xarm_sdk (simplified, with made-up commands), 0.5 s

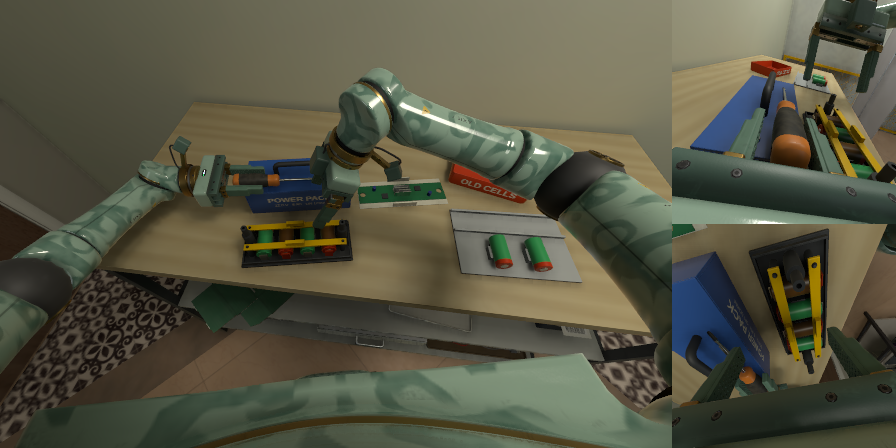R 456 0 122, 1 40 -92, -100 2 -1, 96. L 547 130 90, -2 -100 -7, -100 2 -1, 44. Base. Camera 143 -6 521, 54 -5 -84, -9 -100 0
right.set_servo_cartesian([455.9, -0.4, 122.0, -179.7, 23.4, -91.0])
right.set_gripper_position(745)
left.set_servo_cartesian([547.4, 130.2, 89.9, -170.0, -86.1, -101.1])
left.set_gripper_position(341)
base.move(0.0, 0.0, 0.0)

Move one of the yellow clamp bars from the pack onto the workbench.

right.set_servo_cartesian([450.8, 10.3, 122.9, -179.8, 25.1, -90.6])
left.set_servo_cartesian([547.4, 130.2, 89.8, -173.1, -86.2, -97.9])
base.move(0.1, -0.1, 0.0)
